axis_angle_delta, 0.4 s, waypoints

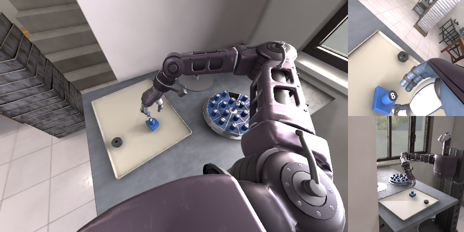R 401 -41 116, 0 0 -100, -9 100 0, 30, tips 12 18 105, 20 61 106, 5 61 105, -8 34 56, -18 33 50. Base. Head -20 57. Camera 117 -25 510, 51 -18 -84, -34 -94 0

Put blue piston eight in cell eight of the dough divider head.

position: 0.4 2.0 -3.4; rotation: -0.04 -0.02 1.00 1.3; gripper: 3.0; thumb: 0.0 0.0 0.0; index: 0.0 0.0 0.0; middle: 0.0 0.0 0.0; ring: 0.0 0.0 0.0; little: 0.0 0.0 0.0
base: 0.0 0.0 0.0
